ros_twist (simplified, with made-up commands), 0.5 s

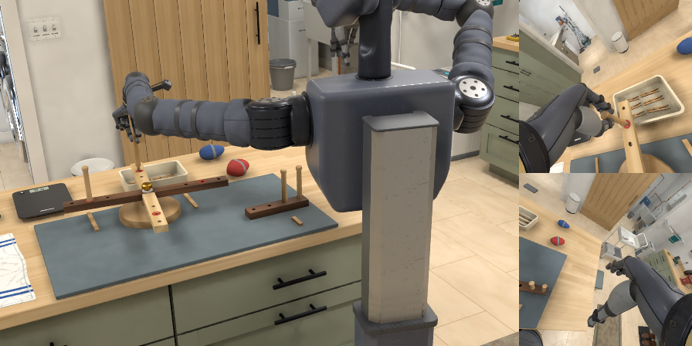R 466 -45 1353, 0 0 -100, 100 0 0, 96, tips 15 -12 123, 21 106 124, 4 106 125, -13 107 122, -28 104 102. L 694 544 1103, 2 -1 -100, -91 -41 -1, 6, tips 16 -34 125, 24 -53 126, 7 -56 125, -10 -42 56, -22 -42 51. Base. Camera -1292 456 1771, 91 -13 -38, -16 -99 -5

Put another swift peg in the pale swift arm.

right_twist: {linear: {x: 0.000, y: 0.000, z: 0.000}, angular: {x: 0.00, y: 0.00, z: 0.00}}
right_gripper: {position: 0.096}
right_thumb: {thumb_x: 0.000, thumb_y: 0.000, thumb_z: 0.000}
right_index: {index_x: 0.000, index_y: 0.000, index_z: 0.000}
right_middle: {middle_x: 0.000, middle_y: 0.000, middle_z: 0.000}
right_ring: {ring_x: 0.000, ring_y: 0.000, ring_z: 0.000}
right_little: {little_x: 0.000, little_y: 0.000, little_z: 0.000}
left_twist: {linear: {x: 0.001, y: -0.001, z: -0.017}, angular: {x: -0.01, y: 0.01, z: 0.00}}
left_gripper: {position: 0.000}
left_thumb: {thumb_x: -0.001, thumb_y: -0.009, thumb_z: -0.005}
left_index: {index_x: -0.001, index_y: 0.004, index_z: -0.004}
left_middle: {middle_x: -0.001, middle_y: 0.002, middle_z: -0.002}
left_ring: {ring_x: 0.000, ring_y: -0.002, ring_z: 0.000}
left_little: {little_x: 0.000, little_y: 0.000, little_z: 0.000}
cmd_vel: {linear: {x: 0.000, y: 0.000}, angular: {z: 0.000}}
